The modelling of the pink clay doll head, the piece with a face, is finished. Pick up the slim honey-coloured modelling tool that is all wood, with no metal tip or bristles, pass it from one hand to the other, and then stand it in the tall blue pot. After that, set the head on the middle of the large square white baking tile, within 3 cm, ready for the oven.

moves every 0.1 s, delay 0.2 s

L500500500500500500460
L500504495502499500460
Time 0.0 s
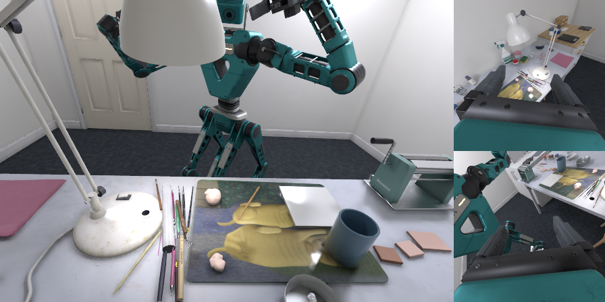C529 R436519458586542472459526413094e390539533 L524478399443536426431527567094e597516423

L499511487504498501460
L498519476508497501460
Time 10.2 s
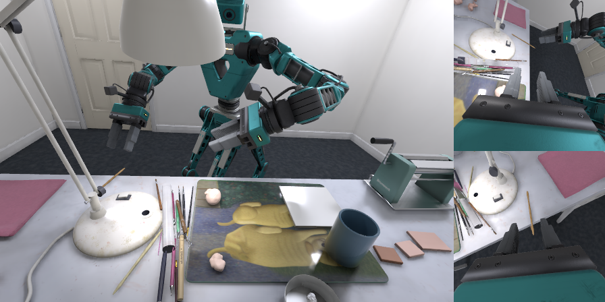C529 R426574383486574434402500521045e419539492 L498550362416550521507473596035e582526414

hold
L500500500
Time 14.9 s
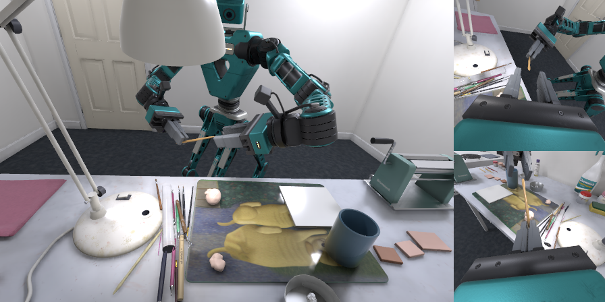C529 R475562380564536433437474426005e426544490 L500549364421538548544480588035e567530407

L494503504500500500487
L487507508
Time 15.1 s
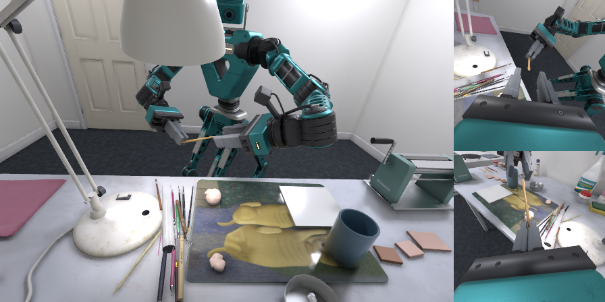C529 R475562380564536433437474426005e426544490 L500549364421538548544480588035e567530407

L481509512
L479510513
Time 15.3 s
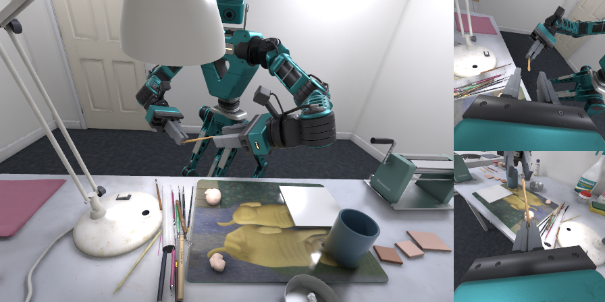C529 R475562380564536433437474426005e426544490 L498550365421538548544480588033e568531408

L482509511501500500500
L486507508501500500478
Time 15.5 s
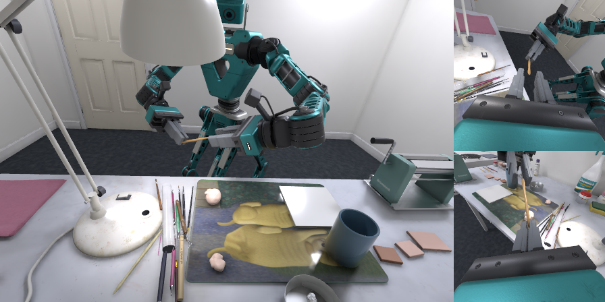C529 R475562380564536433437474426005e426544490 L494552368421538548544480588022e568533409

L491505505
L496502503
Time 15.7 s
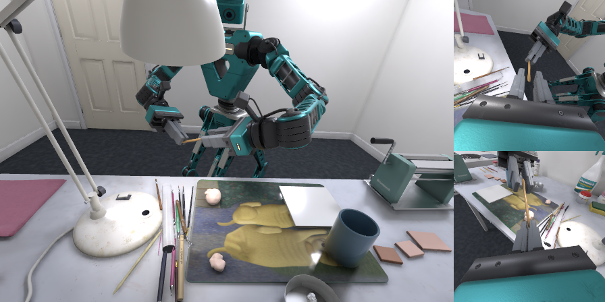C529 R475562380564536433437474426005e426544490 L490554370421537548544479588018e567535409

hold
hold
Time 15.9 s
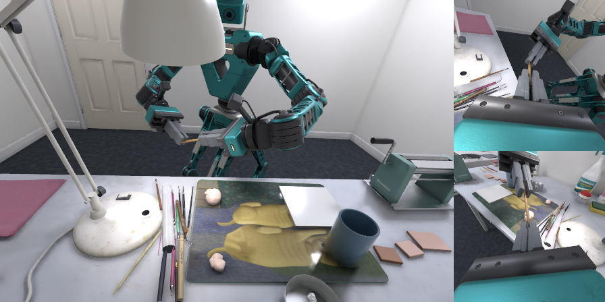C529 R474563380564536433437474426005e426544490 L489555371421537548544479587006e567535409

R501499500500500500525
hold
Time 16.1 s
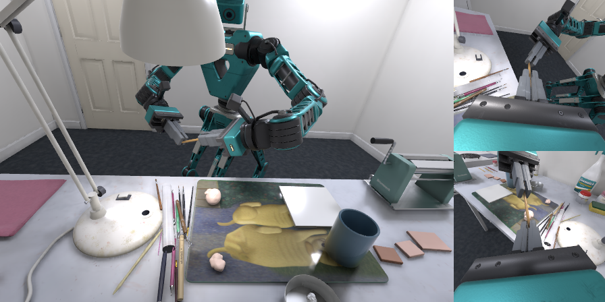C529 R474563380564536432437474426005e426544490 L488555371421537548544479588005e567535409

hold
R500501500
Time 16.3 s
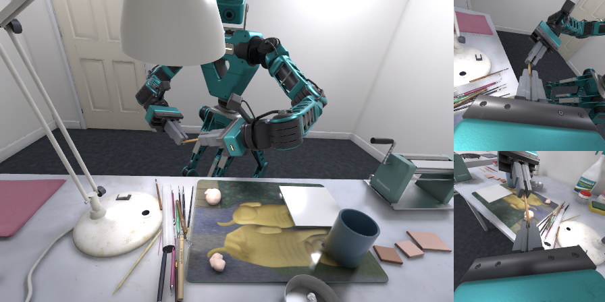C529 R475562380564536432437474426012e426544490 L488555371421537548544479587005e567535409

hold
hold
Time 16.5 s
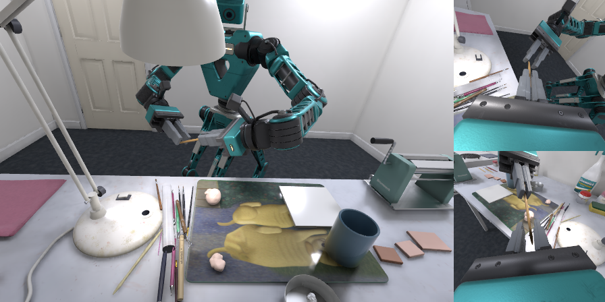C529 R475562380564536432437474426030e426544490 L488555371421537548544479588005e567535409

R499500501500500500530
R493502505 L503499497501497499500
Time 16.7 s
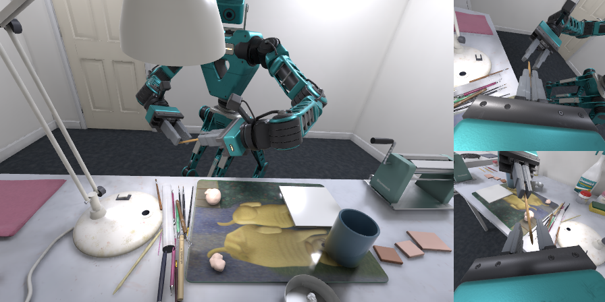C529 R475562380564536432437474426030e426544490 L488555371421537548544479588005e567535409

R486504511 L506498494501493498500
R478506518501501500500 L510497492502489496500
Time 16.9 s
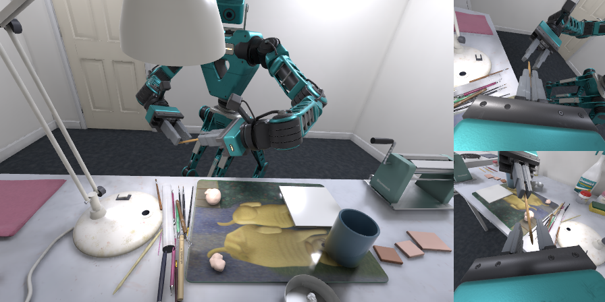C529 R474562381564536432437474426036e425545491 L488555371421537548543479588005e568535409

R472506522502502500500 L514496489504486494500
R475504520503504500500 L515495487504484494500
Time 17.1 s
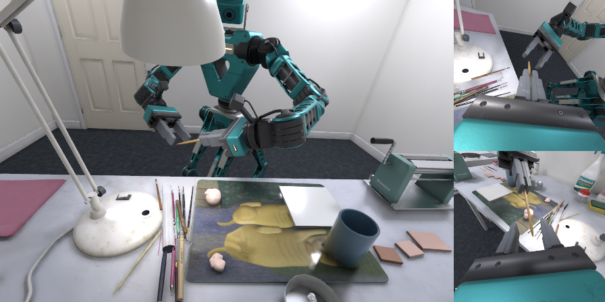C529 R470564384564537432437474427054e421546495 L490554369418539543537477590005e572534411

R483502514504505500500 L516495486503484494500
R491501507 L517495486504484494500
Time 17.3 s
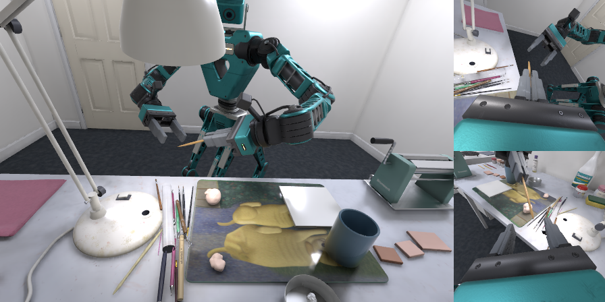C529 R464565389562538431435475428060e415547500 L494553367416541535525473593005e577531412

R497500502 L516495485504483494500
L516496485504483494500
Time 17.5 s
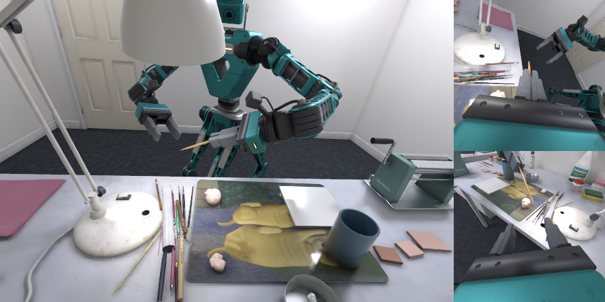C529 R460565391560540430433477430060e413547502 L497552364414544525512469594005e583528414

L517496486504483493500
L517496486504483493500
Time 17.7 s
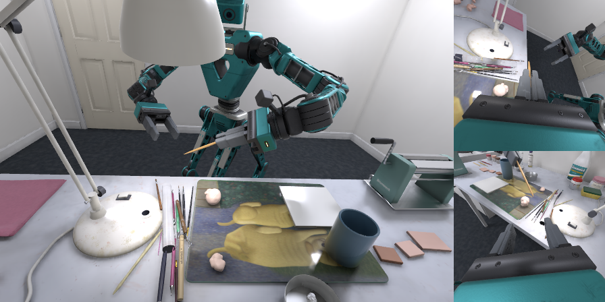C529 R460565391560540430433477429060e413547502 L501551360413548515498466594005e587525416

L518496487504484494500
L518496487504484494500
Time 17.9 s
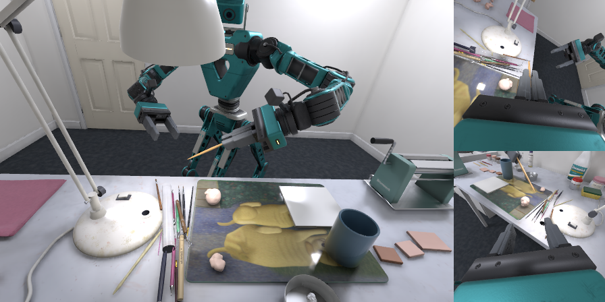C529 R460565391560540430433477429060e413547502 L505550357415552505483463591005e591520418

L518496486504483494500
L518496486504483493500
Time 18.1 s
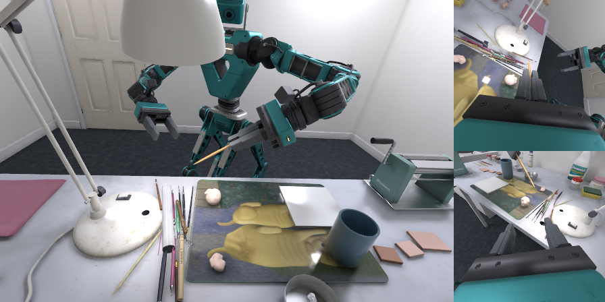C529 R460565391560540430433477429060e413547502 L509549354417556496470461587005e594516420

L518496487504484493500
L518495487503484494500
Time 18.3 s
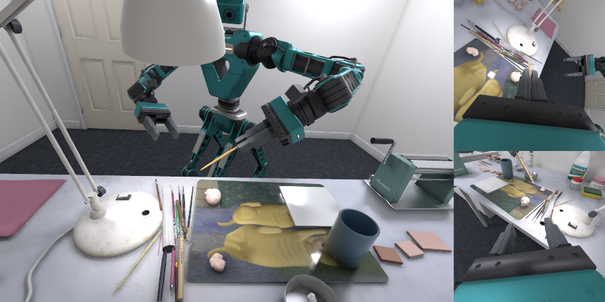C529 R460565391560540430433477429060e413547502 L513548351421560488457460581005e596512421

L519495486503483494500
L519495487504483493500
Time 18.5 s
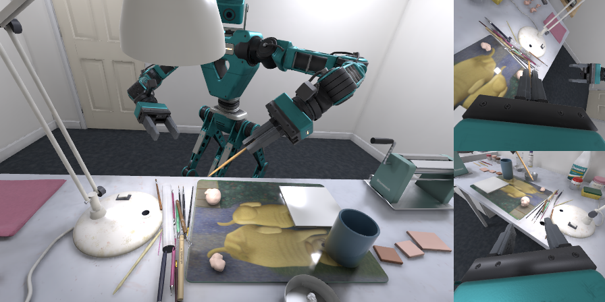C529 R460565391560540430433477429060e413547502 L517547349426565480445461574005e597509422

L519496487504483493500
L519496487504483494500
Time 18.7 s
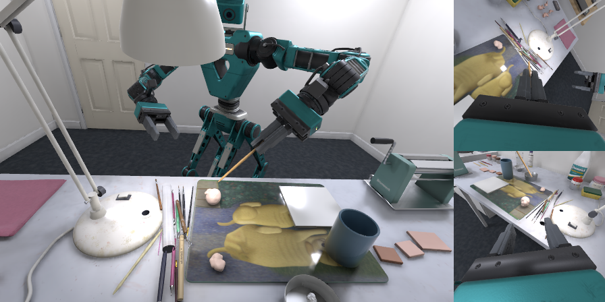C529 R460565391560540430433477429060e413547502 L521546346433569472434462565005e598507423

L519496487504483494500
L520495488504483493500
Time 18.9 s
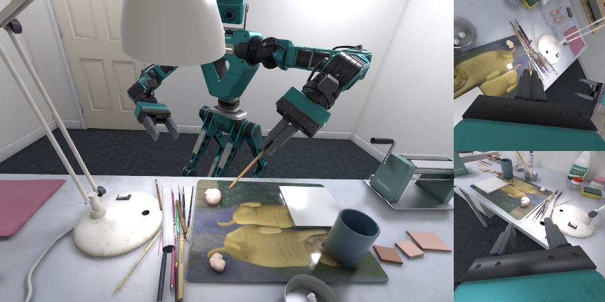C529 R460565391560540430433477429060e413547502 L526545343440573466425463554005e598506423

L520495488504483493500
L520496488504483494500
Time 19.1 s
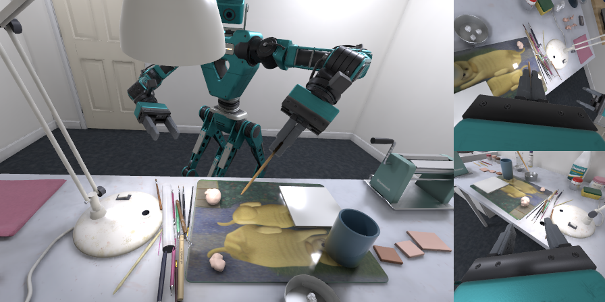C529 R460565391560540430433477429060e413547502 L530544340449577461416466543005e598507423

L520496488504483494500
L519496489504483494500
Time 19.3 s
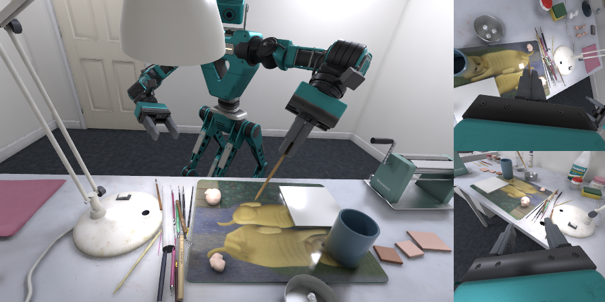C529 R460565391560540430433477429060e413547502 L535543337458580458410469531005e597508422

L520496490504484493500
L521496491504484493500
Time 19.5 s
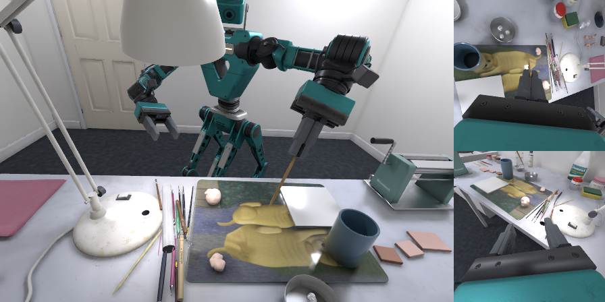C529 R460565391560540430433477429060e413547502 L539542335467583455406472517005e595511420

L521495492504483494500
L522496494504483493500
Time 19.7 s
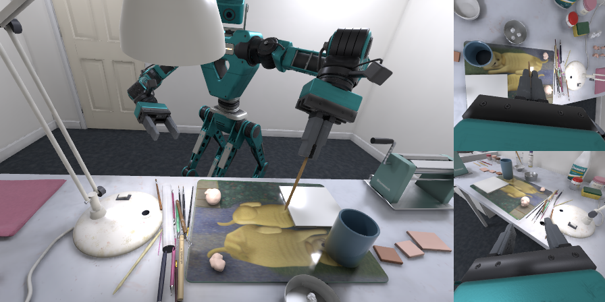C529 R460565391560540430433477429060e413547502 L545541332480587455402478501005e593513418

L522497496504483493500
L522497497504483494500
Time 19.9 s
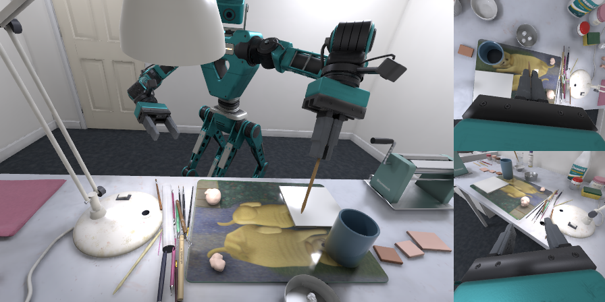C529 R460565391560540430433477429060e413547502 L549540331487589455402481491005e590515416

L523496498504484494500
L522496499504484493500
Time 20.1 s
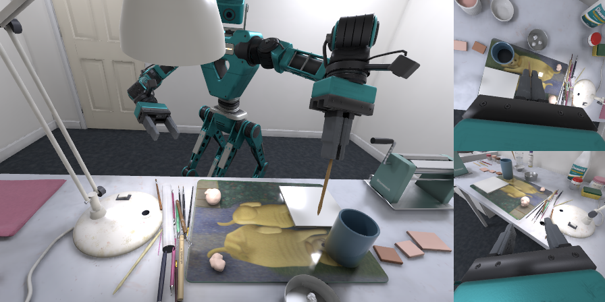C529 R460565391560540430433477429060e413547502 L554539331498590457403487477005e588515414

L521497500503485493500
L516497500502488495500
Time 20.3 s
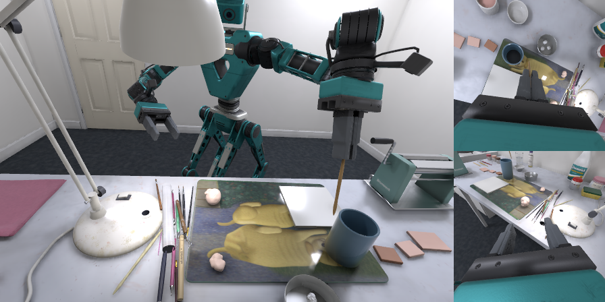C529 R460565391560540430433477429060e413547502 L559539330507592461407492465005e585516413

L511498500502492497500
L506499500
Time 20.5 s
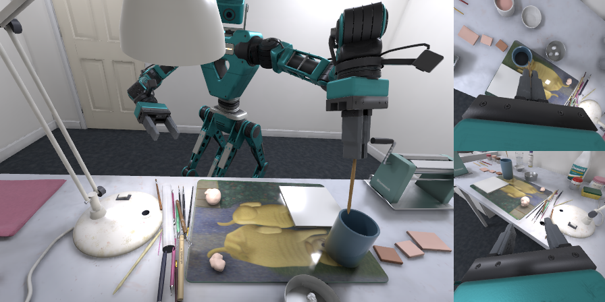C529 R460565391560540430433477429060e413547502 L563538330516592464411497455005e583515412

L502500500500499499500
hold
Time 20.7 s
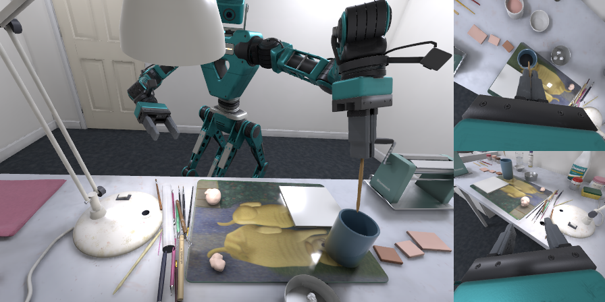C529 R460565391560540430433477429060e413547502 L565537330519592466413500450005e583515411

hold
L501508499
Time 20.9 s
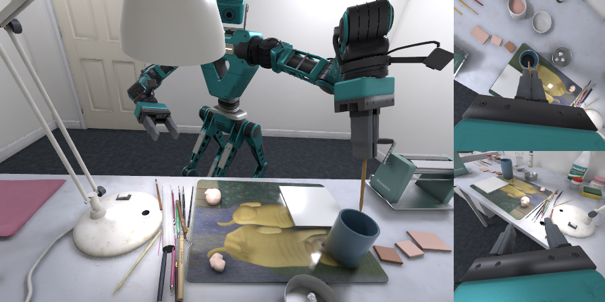C529 R460565391560540430433477429060e413547502 L566537330520592466413500450005e583515411

L502518497
L503527495
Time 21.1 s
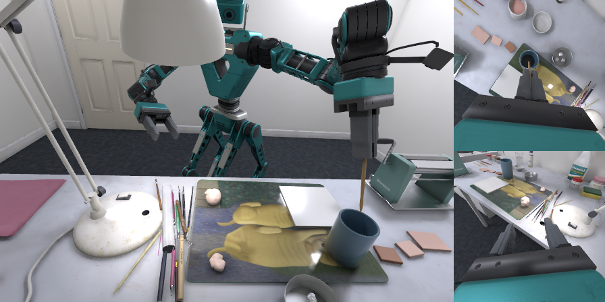C529 R460565391560540430433477429060e413547502 L566538330520592466413500450005e583516411

L503532495
L504534495
